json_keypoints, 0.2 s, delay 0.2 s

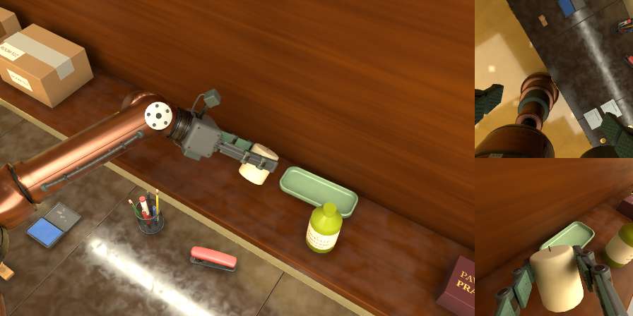R 583 -683 86, -14 -83 -54, -91 -11 41, 58. L 507 -60 207, 0 0 -100, 0 -100 0, 138. Camera 10 -513 816, 62 -13 -78, -20 -98 0
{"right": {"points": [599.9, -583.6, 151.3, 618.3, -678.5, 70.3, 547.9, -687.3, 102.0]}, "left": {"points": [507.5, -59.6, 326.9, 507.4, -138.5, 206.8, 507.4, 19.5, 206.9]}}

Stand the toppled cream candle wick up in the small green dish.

{"right": {"points": [574.9, -598.5, 132.0, 599.7, -708.6, 78.6, 534.3, -712.2, 100.1]}, "left": {"points": [507.0, -59.5, 327.0, 507.0, -138.5, 207.0, 507.0, 19.5, 206.9]}}
